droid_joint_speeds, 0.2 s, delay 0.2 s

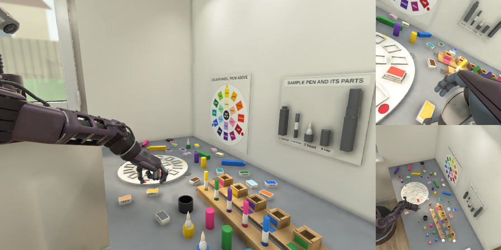R joints 73 90 -96 123 39 -52 89, 420 -365 56, 10 16 -98, 86 -51 0, 48, tips 12 9 104, 20 69 105, 5 70 105, -8 34 56, -18 32 50. Torso joints 619. Base. Camera 168 -892 349, 60 78 -19, 79 -61 -1

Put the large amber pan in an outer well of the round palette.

[-0.10, -0.05, -0.08, -0.07, -0.18, 0.11, 0.14, 0.40, 0.000, 0.000, 0.000, 0.000, 0.000, 0.000, 0.000, 0.000, 0.000, 0.000, 0.000, 0.000, 0.000, 0.000, 0.000, 0.000, 0.000, 0.000, 0.00]
